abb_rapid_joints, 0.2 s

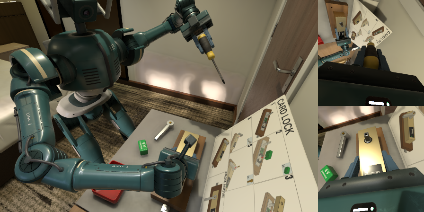R joints 68 26 -68 63 -60 74 -76, 544 -33 62, -18 80 -57, 98 21 -1, 58. L joints 133 71 -97 121 -84 62 161, 463 219 353, 71 -39 -58, 70 40 59, 29. Torso joints 264. Base. Camera 673 -367 524, -47 65 -59, 81 59 1
T_ROB_R: MoveAbsJ [68.1,26.0,-67.6,63.3,-60.0,74.2,-75.8], vmax, fine, tool0;
T_ROB_R: g_MoveTo 58.0;
T_ROB_L: MoveAbsJ [132.7,70.9,-97.3,120.8,-83.7,61.5,161.3], vmax, fine, tool0;
T_ROB_L: g_MoveTo 28.9;
Set_torso [264.4];
Set_base [0.0,0.0,0.0];

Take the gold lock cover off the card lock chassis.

T_ROB_R: MoveAbsJ [68.3,26.2,-67.6,63.6,-59.9,74.2,-75.5], vmax, fine, tool0;
T_ROB_R: g_MoveTo 48.0;
T_ROB_L: MoveAbsJ [132.8,71.0,-97.3,120.8,-83.7,61.5,161.4], vmax, fine, tool0;
T_ROB_L: g_MoveTo 0.3;
Set_base [-0.2,0.0,0.0];
